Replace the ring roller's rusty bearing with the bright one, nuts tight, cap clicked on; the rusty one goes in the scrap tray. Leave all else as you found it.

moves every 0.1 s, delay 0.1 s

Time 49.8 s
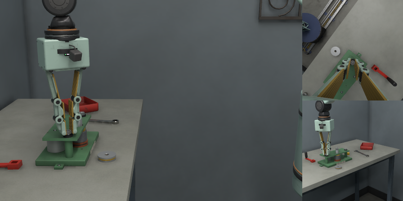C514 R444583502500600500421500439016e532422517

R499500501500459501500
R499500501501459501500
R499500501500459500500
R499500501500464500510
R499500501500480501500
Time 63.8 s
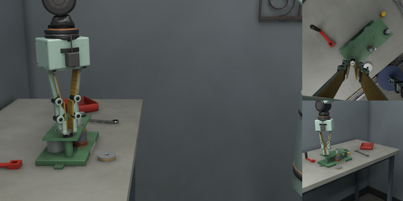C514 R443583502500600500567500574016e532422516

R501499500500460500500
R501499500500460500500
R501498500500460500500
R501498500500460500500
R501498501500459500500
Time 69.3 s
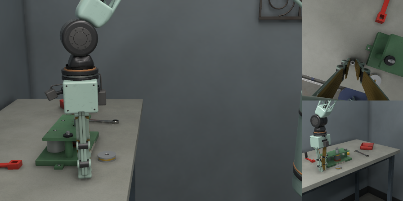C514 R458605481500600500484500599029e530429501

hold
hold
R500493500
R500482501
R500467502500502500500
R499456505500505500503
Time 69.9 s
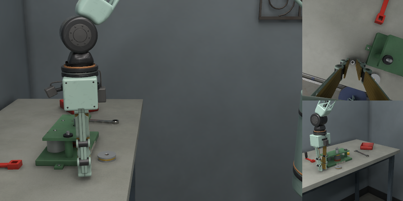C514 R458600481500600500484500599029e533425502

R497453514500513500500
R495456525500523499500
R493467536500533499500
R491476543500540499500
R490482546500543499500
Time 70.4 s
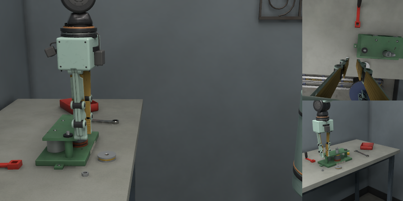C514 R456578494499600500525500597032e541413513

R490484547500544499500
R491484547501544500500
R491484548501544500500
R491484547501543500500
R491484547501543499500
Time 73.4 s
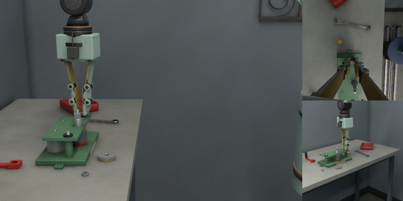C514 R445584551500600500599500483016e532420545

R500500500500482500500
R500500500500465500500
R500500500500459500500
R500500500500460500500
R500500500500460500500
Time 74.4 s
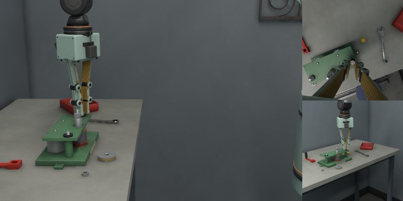C514 R445584551500600500538500592016e532420545

R500500500500459500500
R500500500500459500500
R500500500500459500500
R500500500500459500500
R500500500500459500500
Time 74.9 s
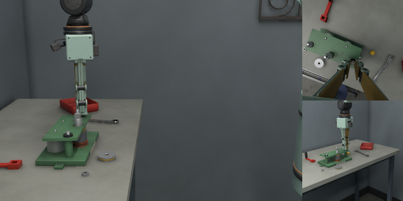C514 R445584551500600500462500593016e532420545

R500500500500459500500
R500500500501459500500
R500500500500459500500
R500500500500459500500
R500500500500460500500
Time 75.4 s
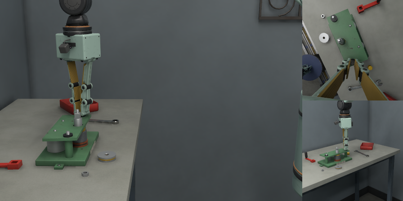C514 R445584551500600500405500532016e532421545

R500500500500459500500
R500500500500459500500
R500500500500459500500
R501500500500459500500
R501500500500459500500
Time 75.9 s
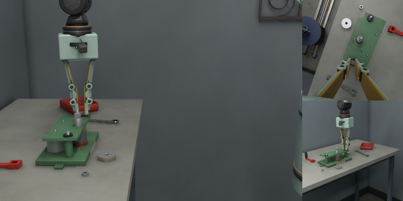C514 R445584551500600500407500464016e532421545

R501500500500459500500
R501500500500459500500
R501500500500460500500
R501500500500460500500
R501500500500466500510
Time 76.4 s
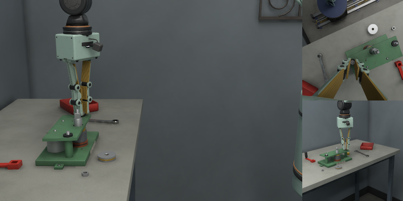C514 R445584551500600500459500409016e532420545

R501500501500481500500
hold
hold
hold
hold
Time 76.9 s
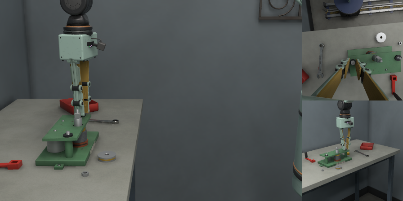C514 R445584551500600500474500403026e532420545

R500499500500507500500
R500500499500522500500
R500500500500536500500
R499500500500541500500
R500500500500541500500
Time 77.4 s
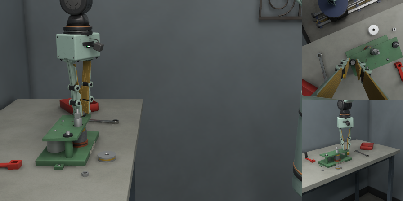C514 R445584551500600500429500430026e532420545

R500500500500541500500
R500500500500541500500
R500500500500541500500
R500500500500541500500
R500500500500541500500
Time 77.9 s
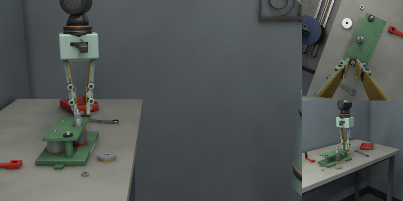C514 R445584551500600500400500501026e532420545

R500500500500541500500
R500500500500541500500
R500500500500541500500
R500500500500541500500
R500500500500541500500
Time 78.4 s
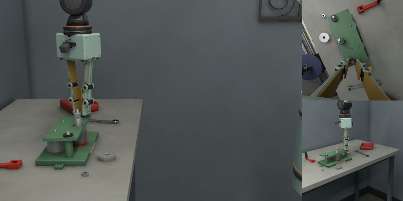C514 R445584551500600500424500565026e532420545

R500500500500541500500
R500500500500541500500
R500500500500541500500
R500500500500541500500
R500500500500540500500
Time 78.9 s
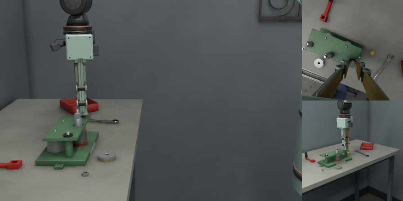C514 R445584551500600500492500600026e532420545

R500500500500540500500
R500500500500541500500
R500500500500541500500
R500500500500541500500
R500500500500541500500
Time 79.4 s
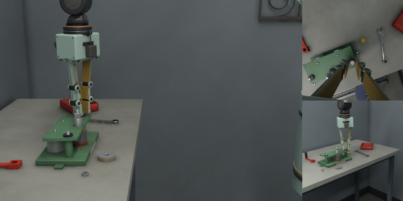C514 R445584551500600500570500572026e532420545

R500500500500541500500
R500500500500541500500
R500500500500541500500
R500500500500541500500
R500500500500541500500
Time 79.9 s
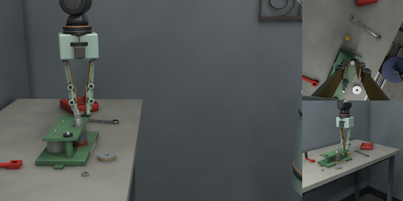C514 R445584551500600500600500510026e532421545

R500500500500541500500
R500500500500541500500
R500500500500541500500
R500500500500540500484
R500500500500528500500
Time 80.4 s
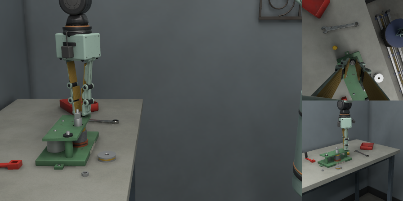C514 R445584551500600500578500437026e532421545

R500500500500512501500
hold
hold
hold
hold
R500500500500487500500
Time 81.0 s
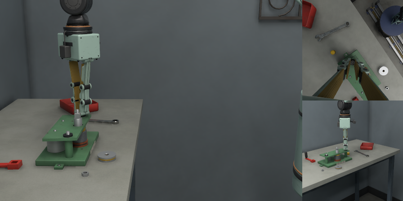C514 R445584551500600500571500429016e532420545

R500500500500471500500
R500500500500461500500
R500500500500459500500
R500500500500459500500
R500500500500459500500
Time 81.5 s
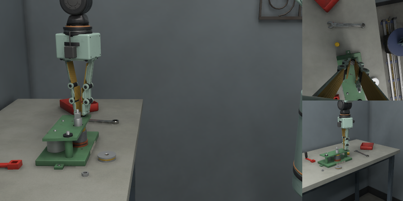C514 R445584551500600500598500481016e532420545

R500500500500459500500
R500500500500459500500
R501500500500459500500
R501500500500459500500
R501500500500459500500
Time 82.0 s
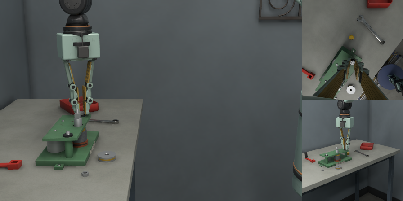C514 R445584551500600500583500556016e532420545

R501500500500459500500
R501500500500459500500
R501500500500459500500
R501500500500459500500
R501500500500459500500
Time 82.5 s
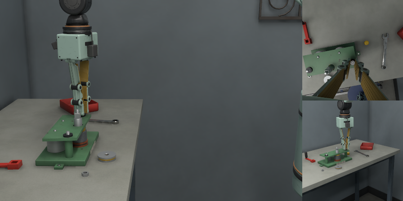C514 R444584551500600500519500598016e532421545

R501500501500459500500
R501500501500459500500
R501500501500460500500
R501500501500459500500
R501500501500459500500
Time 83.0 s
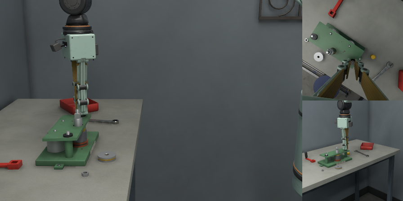C514 R445584551500600500445500584016e532420545

R501500501500459500500
R501500501500459500500
R501500501500459500500
R501500501501459500500
R501500501501459500500
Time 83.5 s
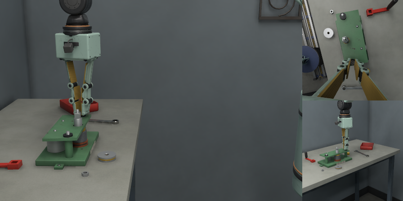C514 R445584551500600499402500521016e532420545

R500500501500459500500
R500500501500459500500
R500500501500459500500
R500500501501459500500
R500500501500460500500
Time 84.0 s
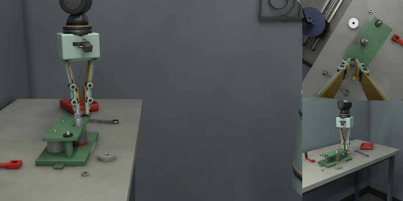C514 R445584551500600500416500446016e532420545

R500500501500459500500
R500500501500459500500
R500500501501463501500
R500500501500478501500
R500500501500493500500
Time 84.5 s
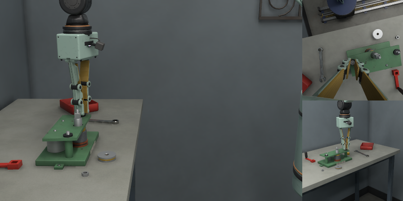C514 R445584551500600500472500404016e533420545

hold
hold
R500500501500500500510
hold
R500500501501501500500
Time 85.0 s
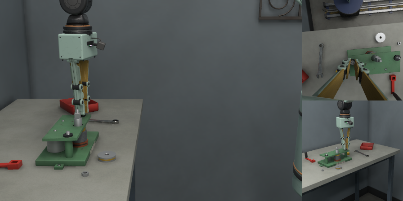C514 R445584551500600499475499403018e532420545

hold
R500500499500504500500
R500500500500519500500
R500500500500534500500
R500500500500541500500
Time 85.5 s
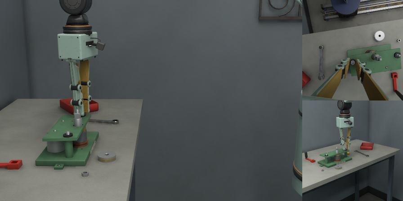C514 R445584551500600500456500410026e532420545

R500500500500541500500
R500500500500541500500
R500499500500541500500
R500499500500541500500
R500500500500541500500
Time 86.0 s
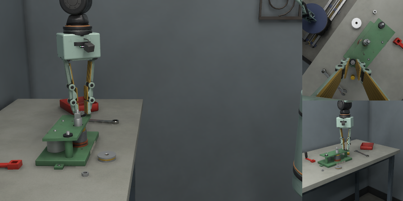C514 R445583551500600500406500467026e532420545

R500501500500541500500
R500500500500541500500
R500500500500541500500
R500500500500541500500
R500500500500541500500
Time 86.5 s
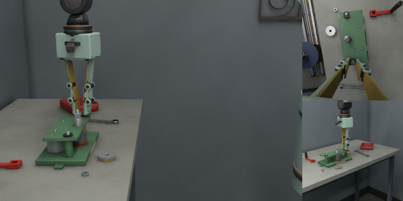C514 R445584551500600500413500550026e532420545

R500500500500541500500
R500500500500541500500
R500500500500541500500
R500500500500541500500
R500500500500540500500
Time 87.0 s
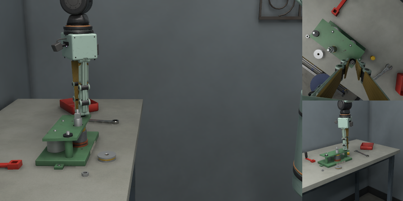C514 R445584551500600500466500594026e533420545

R500500500500541500500
R500500500500541500500
R499500500500541500500
R499500500500541500500
R500500500500541500500
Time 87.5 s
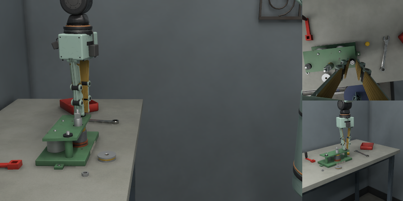C514 R445584551500600500542500591026e532420545

R501500500500541500500
R500500500500541500500
R500500500500541500500
R500500500500541500500
R500500500500541500500
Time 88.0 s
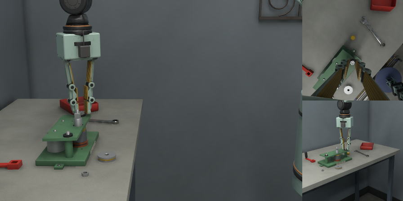C514 R445584551500600500596500528026e532420545

R500500500500540500500
R500500500500540500500
R500500500500541500500
R500500500500541500500
R500500500500541500500
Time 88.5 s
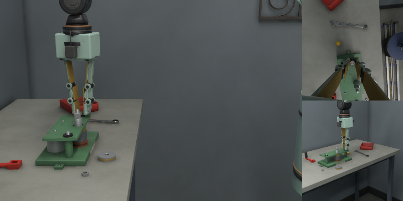C514 R445584551500600500591500459026e532420545

R501500500500532501484
R501500500500515501500
hold
R499500500
hold
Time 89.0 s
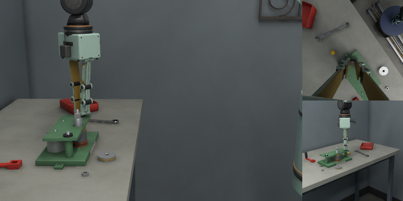C514 R445584551500600500571500429016e533420545

hold
R499499500500491500500
R499499500500474500500
R499499500500462500500
R500499500500459500500
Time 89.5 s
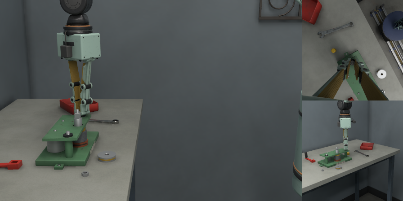C514 R445584551500600500586500449016e532420545

R500499500500459500500
R500499499500459500500
R500499499500459500500
R500499499500459500500
R501499500500459500500
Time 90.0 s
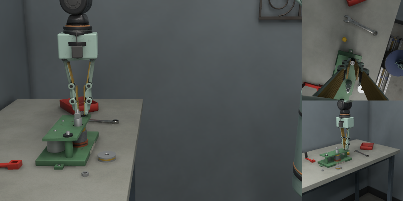C514 R445584551500600500597500525016e532420545

R501499500500459500500
R501499500500459500500
R501499499500459499500
R501499500500459499500
R502499500500460500500
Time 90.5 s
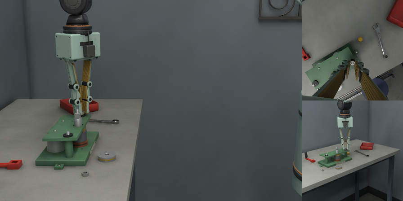C514 R444584551500600500551500586016e532420545

R502499500500460500500
R502499500500459500500
R502499500500459499500
R502499501501459499500
R502500501501459499500
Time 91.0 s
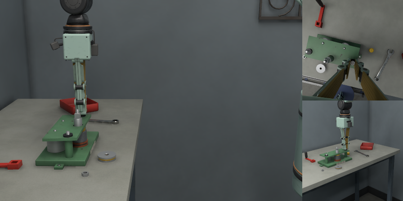C514 R444584551499600500477500597016e532420545

R502500501500459500500
R502500501500459500500
R502500501501459500500
R501500501501459499500
R501500502501459499500
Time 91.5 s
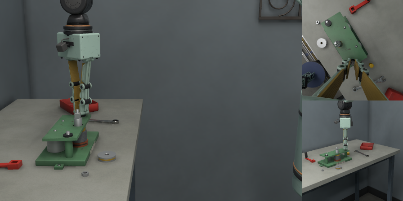C514 R444583551499600500415500553016e532420545

R501500502501459500500
R501500502500459500500
R501499502500459500500
R500500502501459500500
R500500502501459500500
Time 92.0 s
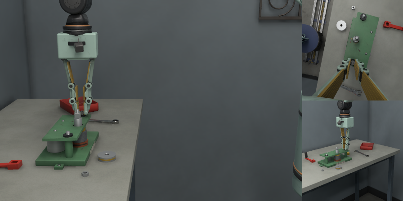C514 R445583551500600499402500478016e532420545

R500500502501459500500
R500500502500459500500
R500500502501459501500
R500500502500459501500
R499500501500461500510
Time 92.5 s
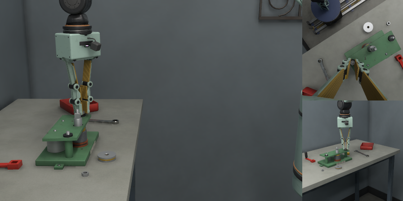C514 R445583551500600500446500416016e533420545

R499500501501475500500
R499500501501490500500
hold
R500500501500503500500
R501500500500517500500
